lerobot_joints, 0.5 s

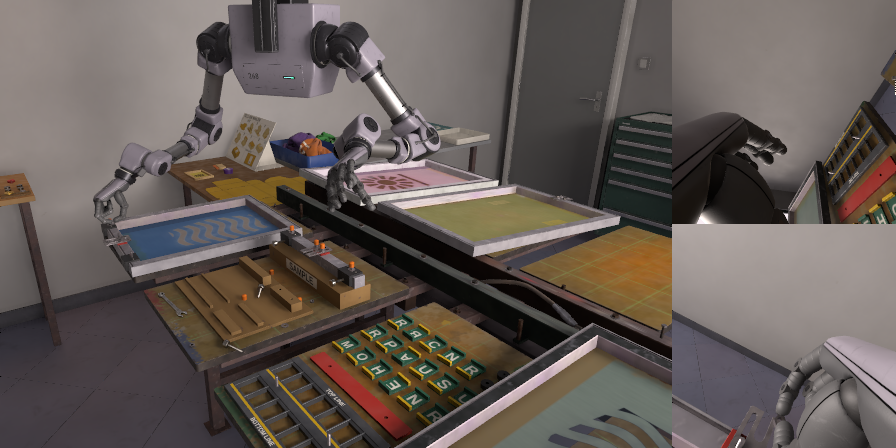R joints -23 26 110 3 -47 52, 389 -403 88, 16 17 -97, 86 -50 5, 0, tips 15 35 108, 21 54 110, 5 45 64, -12 42 57, -28 40 52. L joints -24 35 132 -11 -51 4, 427 413 282, 42 53 -74, -90 36 -26, 96, tips 15 12 123, 26 -105 124, 5 -106 125, -16 -106 122, -40 -102 103. Torso joints 707. Base. Camera 1434 855 668, -84 -40 -36, -43 90 0
{"right_j1.pos": -23.0, "right_j2.pos": 25.8, "right_j3.pos": 109.7, "right_j4.pos": 3.3, "right_j5.pos": -47.3, "right_j6.pos": 51.6, "right_grip.pos": 0, "right_thumb_x.pos": 15.1, "right_thumb_y.pos": 35.0, "right_thumb_z.pos": 108.1, "right_index_x.pos": 21.5, "right_index_y.pos": 54.2, "right_index_z.pos": 109.6, "right_middle_x.pos": 5.0, "right_middle_y.pos": 44.5, "right_middle_z.pos": 64.1, "right_ring_x.pos": -11.7, "right_ring_y.pos": 42.4, "right_ring_z.pos": 57.2, "right_little_x.pos": -27.6, "right_little_y.pos": 39.5, "right_little_z.pos": 52.1, "left_j1.pos": -23.9, "left_j2.pos": 34.9, "left_j3.pos": 132.2, "left_j4.pos": -10.6, "left_j5.pos": -51.5, "left_j6.pos": 3.7, "left_grip.pos": 100, "left_thumb_x.pos": 15.0, "left_thumb_y.pos": 12.0, "left_thumb_z.pos": 123.1, "left_index_x.pos": 25.9, "left_index_y.pos": -105.4, "left_index_z.pos": 124.4, "left_middle_x.pos": 5.0, "left_middle_y.pos": -106.2, "left_middle_z.pos": 125.3, "left_ring_x.pos": -16.1, "left_ring_y.pos": -106.3, "left_ring_z.pos": 121.7, "left_little_x.pos": -39.7, "left_little_y.pos": -102.0, "left_little_z.pos": 103.2, "t1.pos": 706.8, "forward.pos": 0.0, "left.pos": 0.0, "turn_left.pos": 0.0}

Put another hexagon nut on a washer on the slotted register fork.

{"right_j1.pos": -16.9, "right_j2.pos": 11.7, "right_j3.pos": 107.2, "right_j4.pos": -21.2, "right_j5.pos": -70.0, "right_j6.pos": 86.0, "right_grip.pos": 0, "right_thumb_x.pos": 16.3, "right_thumb_y.pos": 38.5, "right_thumb_z.pos": 106.6, "right_index_x.pos": 21.6, "right_index_y.pos": 50.7, "right_index_z.pos": 107.8, "right_middle_x.pos": 5.0, "right_middle_y.pos": 44.8, "right_middle_z.pos": 64.8, "right_ring_x.pos": -11.5, "right_ring_y.pos": 41.9, "right_ring_z.pos": 57.5, "right_little_x.pos": -27.3, "right_little_y.pos": 39.2, "right_little_z.pos": 52.5, "left_j1.pos": -23.9, "left_j2.pos": 34.9, "left_j3.pos": 132.2, "left_j4.pos": -10.6, "left_j5.pos": -51.5, "left_j6.pos": 3.7, "left_grip.pos": 100, "left_thumb_x.pos": 15.0, "left_thumb_y.pos": 12.0, "left_thumb_z.pos": 123.1, "left_index_x.pos": 25.9, "left_index_y.pos": -105.4, "left_index_z.pos": 124.4, "left_middle_x.pos": 5.0, "left_middle_y.pos": -106.2, "left_middle_z.pos": 125.3, "left_ring_x.pos": -16.1, "left_ring_y.pos": -106.3, "left_ring_z.pos": 121.7, "left_little_x.pos": -39.7, "left_little_y.pos": -102.0, "left_little_z.pos": 103.2, "t1.pos": 706.8, "forward.pos": 0.0, "left.pos": 0.1, "turn_left.pos": 0.0}
